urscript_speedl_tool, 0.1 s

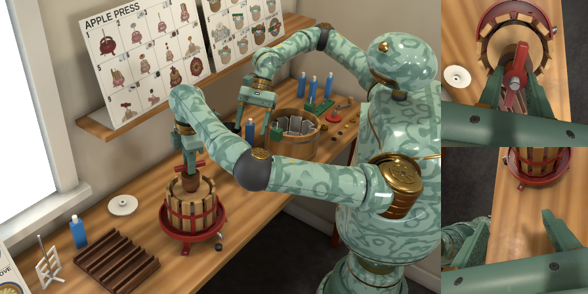R 96 804 1191, -24 80 -55, -92 0 40, 72. L -82 808 1013, 0 100 0, 36 0 -93, 29. Base. Camera 1057, 0 59 81, 100 -1 0

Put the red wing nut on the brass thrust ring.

speedl(in_tool([0.000, 0.000, 0.000, 0.00, 0.00, 0.00]), a=5) # right
rq_move(87) # right
speedl(in_tool([0.000, -0.002, 0.010, 0.00, 0.00, 0.07]), a=5) # left
rq_move(94) # left
set_base([0.000, 0.000, 0.00])
